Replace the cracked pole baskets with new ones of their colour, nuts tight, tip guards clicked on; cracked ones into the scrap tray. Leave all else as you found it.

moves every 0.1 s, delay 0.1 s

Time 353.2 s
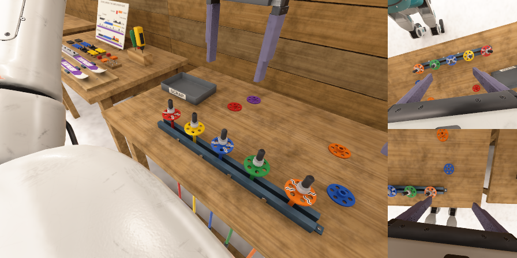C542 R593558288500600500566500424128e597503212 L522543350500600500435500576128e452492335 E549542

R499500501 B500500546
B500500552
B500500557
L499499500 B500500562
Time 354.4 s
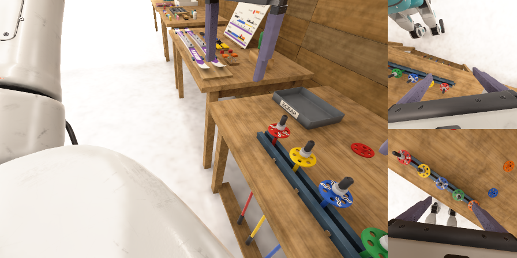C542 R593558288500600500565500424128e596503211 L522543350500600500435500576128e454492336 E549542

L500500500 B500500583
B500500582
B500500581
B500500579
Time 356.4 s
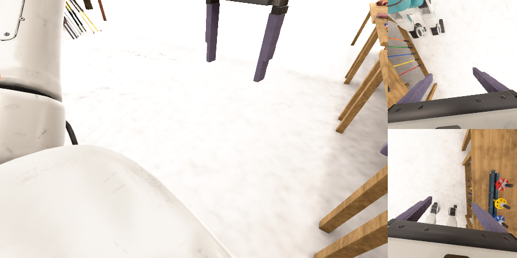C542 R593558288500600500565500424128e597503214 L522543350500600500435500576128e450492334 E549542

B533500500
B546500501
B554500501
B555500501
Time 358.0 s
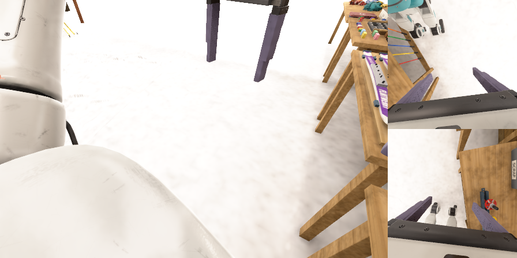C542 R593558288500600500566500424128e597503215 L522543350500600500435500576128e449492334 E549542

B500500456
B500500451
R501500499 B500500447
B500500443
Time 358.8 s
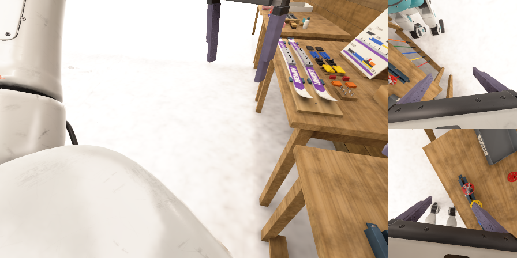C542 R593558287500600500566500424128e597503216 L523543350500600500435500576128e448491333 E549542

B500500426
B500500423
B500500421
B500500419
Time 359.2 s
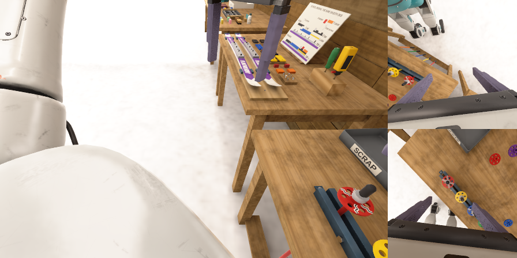C542 R593558287500600500565500424128e597503217 L523543350500600500435500576128e448491333 E549542

B500500418
B500500416
B500500416
B500500415
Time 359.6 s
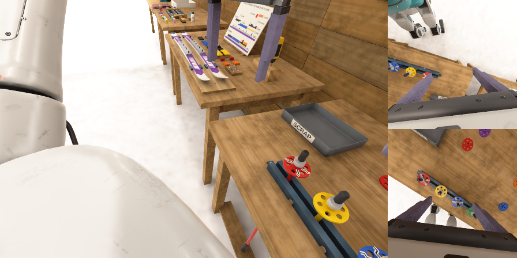C542 R593558287500600500565500424128e597503217 L523543350500600500435500576128e447491333 E549542

B500500415
B500500415
B500500417
B500500418
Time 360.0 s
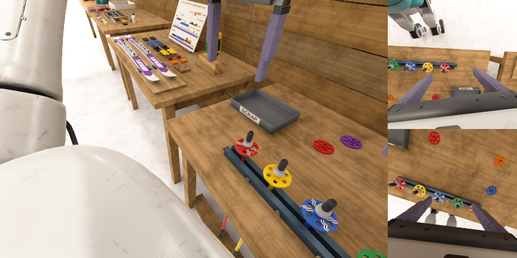C542 R593558287500600500565500424128e597503217 L523543350500600500435500576128e447491333 E549542

B500500419
B500500420
B500500422
B500500425
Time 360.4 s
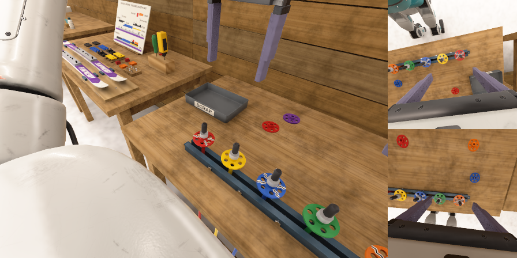C542 R593558287500600500566500424128e597503213 L523543350500600500435500576128e451491334 E549542

B500500428
B500500431
B500500434
B500500438
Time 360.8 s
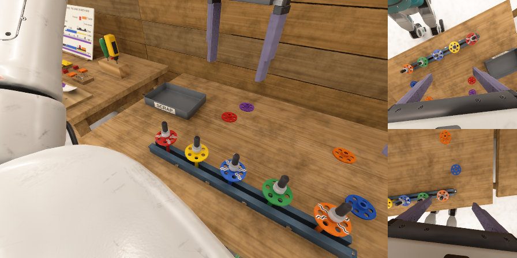C542 R593558287500600500566500424128e597503216 L523543350500600500435500576128e448491333 E549542

B500500442
B500500447
B500500451
L499500500 B500500455
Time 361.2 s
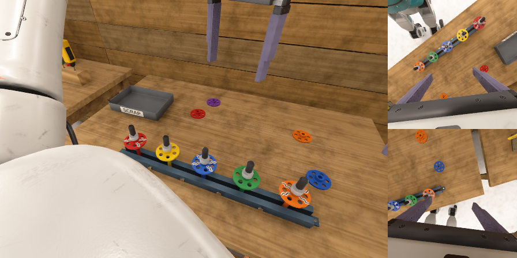C542 R593558287500600500566500424128e597503215 L523543350500600500435500576128e449491334 E549542

B500500460
B500500466
R499500501 B500500471
B500500476
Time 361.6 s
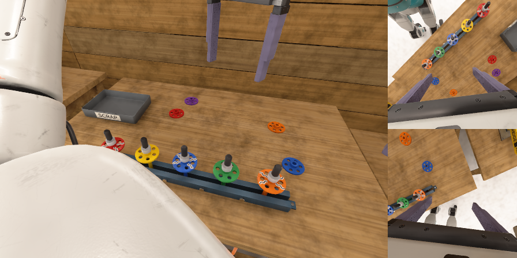C542 R593558287500600500566500424128e597503213 L523543350500600500435500576128e451491334 E549542

B500500481
L499500500 B500500486
B500500492
hold
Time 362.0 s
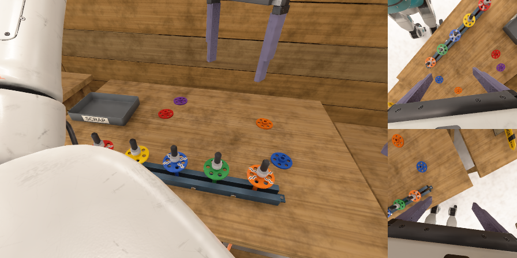C542 R593558288500600500565500424128e597503214 L522543350500600500435500576128e450491334 E549542

hold
hold
hold
L487505499500508500494
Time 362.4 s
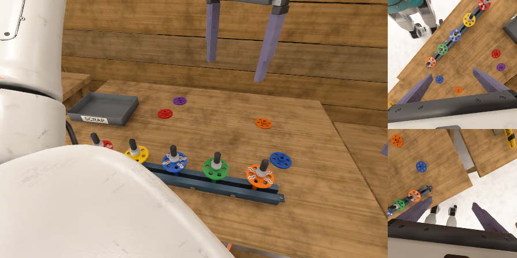C542 R593558288500600500566500424128e597503214 L522543350500600500435500576128e451491334 E549542

L473511498500518500485
L461515498500525500500
L455517498500530500479
L452519497500532500500
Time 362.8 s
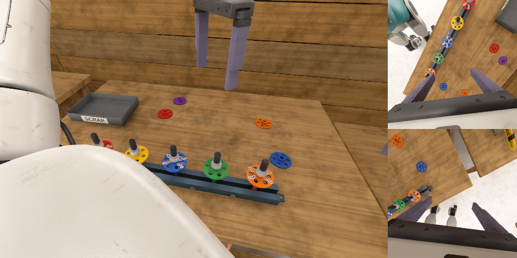C542 R593558288500600500566500424128e597503214 L512547349500600500454500589113e440497336 E549542

L451519497500532501491
L451519497499532501500
L454518497499530501490
L468513498500521501500
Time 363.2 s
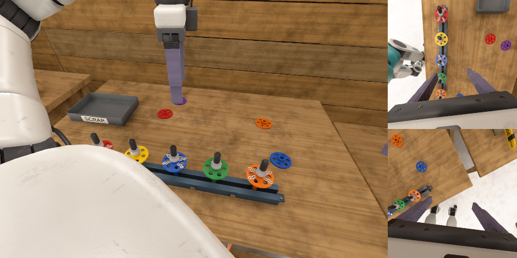C542 R593558288500600500566500424128e597503214 L488556348501600500507500600085e421513337 E549542

L483507499500511501500
L490503499500506502500
L491503499500505502500
L491504500500505501500
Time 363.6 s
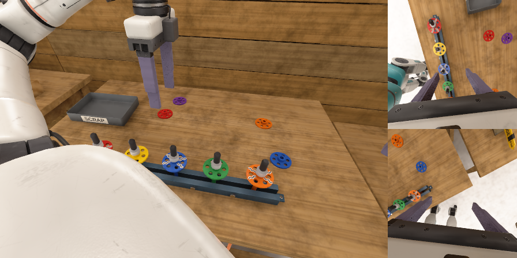C542 R593558288500600500565500424128e597503214 L480559347500600500525500597084e414523335 E549542

L491503500500505500500
L491503500500506500500e492504495
L491503499500506500500e492501494
L491503499500506500500e492502494
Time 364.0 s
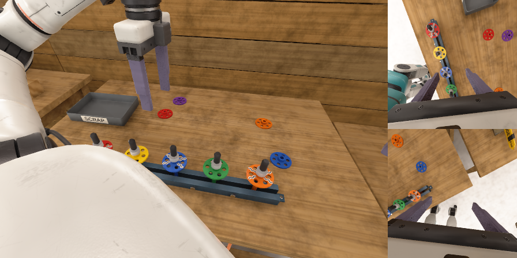C542 R593558288500600500566500424128e597503213 L476561347500600500533500594084e411527334 E549542

L491504500500505500500e493504495
L492504500500505500491e494502495
L491503499500506501500e491499493
L490503499500507500500e490498491
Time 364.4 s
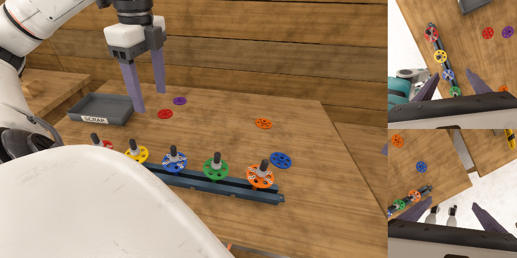C542 R593558288500600500566500424128e597503213 L473562347500600500541500591084e408528332 E549542

L490504499500507500500e488493488
L489504499500506500500e487488485
L490504499500506500500e487484483
L490504499500506500500e488484483
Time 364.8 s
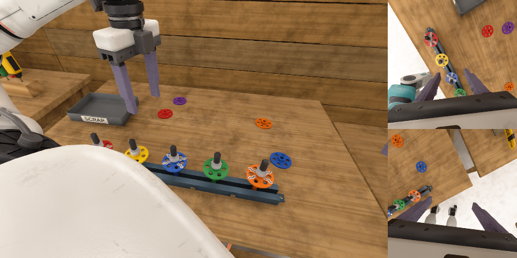C542 R593558288500600500566500424128e597503214 L468564347500600500550500586075e403525327 E549542

L490504500500506500500e490486484
L490504500500506500500e492489486
L490504499500507500500
L487505499500509500490
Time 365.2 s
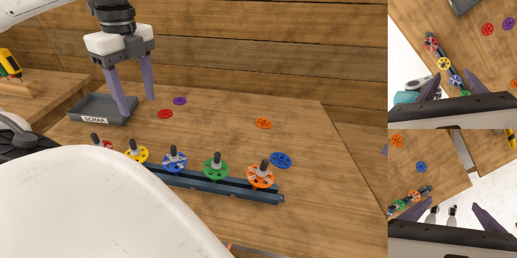C542 R593558288500600500565500424128e597503214 L464566346500600500559500581075e398519319 E549542

L472510498500518500500
L457516498500528500481
L451519497500532500500
L451519497500533500482
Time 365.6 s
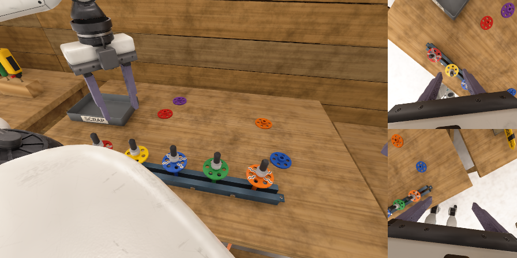C542 R593558288500600500566500424128e597503214 L452570346500600500577500564065e390516306 E549542

L452520497500533501500
L456521497500532501500
L469520498501526501500
L481517499501519501500
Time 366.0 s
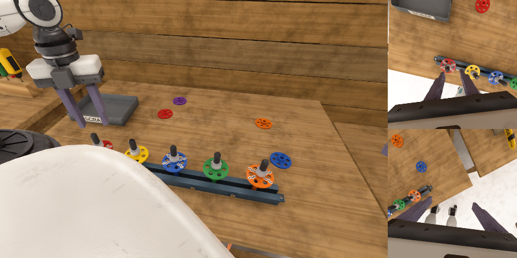C542 R593558288500600500566500424128e597503214 L430581344500600500599500515047e383519288 E549542

L492510500500511501500
L498503500500504500497
hold
hold
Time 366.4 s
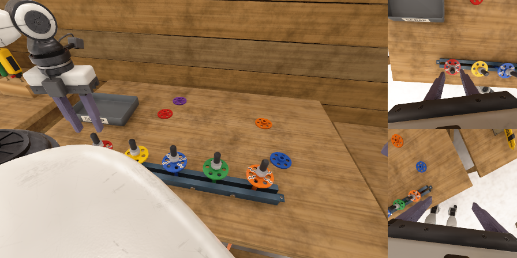C542 R593558288500600500565500424128e597503213 L427584344500600500600500501047e381521284 E549542

L500500500
hold
hold
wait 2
L500514500
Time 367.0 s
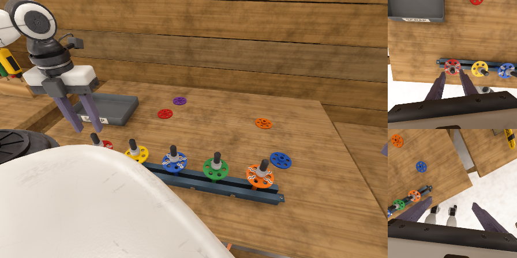C542 R593558288500600500566500424128e597503214 L427584344500600500600500501044e381521284 E549542

L501527500
L501527499
L500519499
L500509500
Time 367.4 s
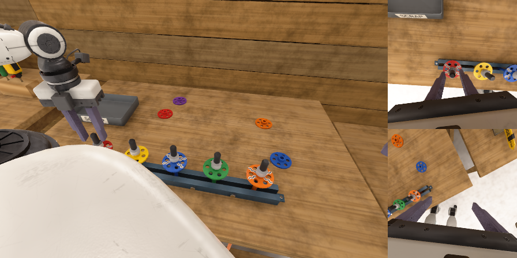C542 R593558288500600500566500424128e597503213 L427594344500600500600500501044e381522284 E549542

hold
L500500500
L500500500500500501460
L500500500500500501460
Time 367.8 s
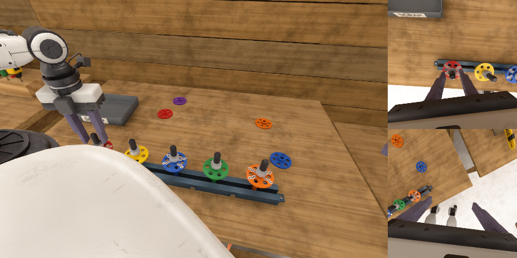C542 R593558288500600500566500424128e597503214 L427595344500600500600500501044e381522284 E549542

L500500500500500500460
hold
L500500500500499500467
hold
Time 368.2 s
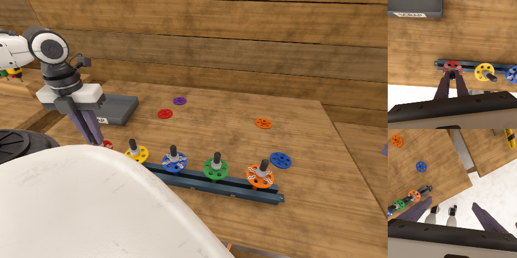C542 R593558288500600500566500424128e597503214 L427595344500600500600500501017e381522285 E549542

hold
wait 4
L500494500
L500486501
L501473502500501500500e500501502
